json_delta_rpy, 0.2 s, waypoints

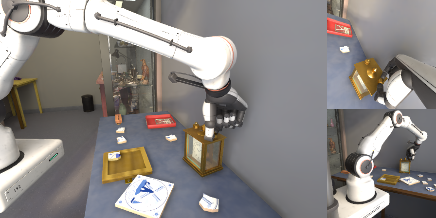R 777 80 139, -1 0 -100, 57 82 0, 7, tips 25 46 155, 25 85 156, 9 63 92, -14 60 83, -30 59 75. Base. Camera 627 -439 398, -4 95 -30, 100 4 -1

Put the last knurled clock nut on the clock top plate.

{"arm": {"position": {"x": -0.2, "y": -0.3, "z": -3.0}, "grip": 0.00, "thumb": {"thumb_x": 0.6, "thumb_y": 3.4, "thumb_z": -1.1}, "index": {"index_x": 0.2, "index_y": -3.1, "index_z": -2.0}, "middle": {"middle_x": 0.0, "middle_y": 0.0, "middle_z": 0.3}, "ring": {"ring_x": -0.1, "ring_y": -0.4, "ring_z": -0.5}, "little": {"little_x": 0.7, "little_y": -0.8, "little_z": 0.0}}}
